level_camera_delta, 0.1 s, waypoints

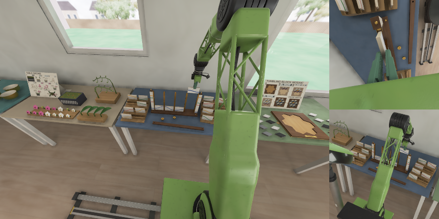R 260 536 812, 0 100 0, -11 0 -99, 10. Base. Camera 1588, 0 70 72, 100 0 0

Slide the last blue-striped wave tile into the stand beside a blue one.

R500520500500500500497 B500499500
